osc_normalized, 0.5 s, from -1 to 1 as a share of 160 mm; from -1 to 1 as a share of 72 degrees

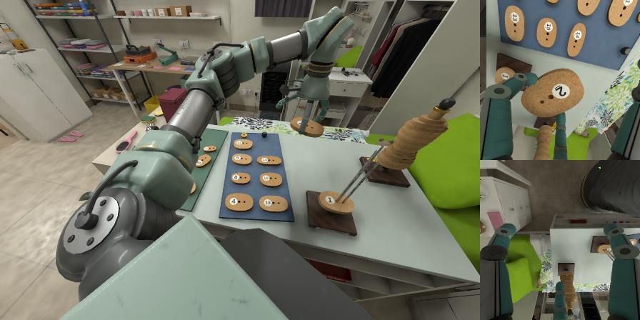R 465 -368 431, 0 0 -100, 0 100 0, 142, tips 0 -82 147, 71 41 147, -71 41 147. L 578 221 245, 0 -2 -100, 12 99 -2, 124, tips 0 112 126, 43 -23 147, -44 -23 146. Base. Head 43 45. Camera 86 55 541, 51 48 -71, 68 -73 0

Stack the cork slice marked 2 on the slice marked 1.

[0.000, -0.004, -0.001, 0.000, 0.000, 0.000, -1.00, 0.000, 0.000, 0.000, 0.000, 0.000, 0.000, 0.000, 0.000, 0.000, -0.290, -0.612, 0.561, 0.001, 0.002, 0.348, -0.54, 0.000, 0.000, 0.000, 0.000, 0.000, 0.000, 0.000, 0.000, 0.000, 0.000, 0.000, 0.000, 0.000, 0.000]
